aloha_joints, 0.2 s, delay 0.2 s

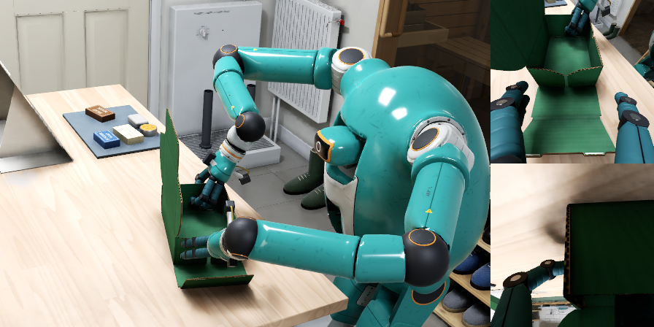R joints 84 51 -82 126 46 -85 8, 453 -105 25, 53 -2 -85, 2 100 -2, 5, tips 0 -9 126, 12 13 128, -12 13 130. L joints 56 74 -50 97 131 -62 14, 451 187 78, -3 -78 -62, -100 7 -4, 126, tips 0 75 146, 12 -74 147, -12 -74 147. Torso joints 477. Base. Camera 761 1395 900, -25 -86 -44, -97 24 7
[0.982, 1.286, -0.877, 1.693, 2.284, -1.081, 0.245, 1.00, 0.000, 0.075, 0.146, 0.012, -0.074, 0.147, -0.012, -0.074, 0.147, 1.463, 0.890, -1.423, 2.191, 0.811, -1.477, 0.143, 0.04, 0.000, -0.009, 0.126, 0.012, 0.013, 0.128, -0.012, 0.013, 0.130, 0.477, 0.000, 0.000, 0.000]

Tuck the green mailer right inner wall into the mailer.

[1.112, 1.265, -0.920, 1.676, 2.224, -1.229, 0.174, 0.79, 0.000, 0.059, 0.145, 0.012, -0.055, 0.146, -0.012, -0.054, 0.146, 1.457, 0.886, -1.430, 2.180, 0.808, -1.470, 0.140, 0.00, 0.000, 0.002, 0.121, 0.012, 0.006, 0.125, -0.012, 0.000, 0.123, 0.477, 0.000, 0.000, 0.000]
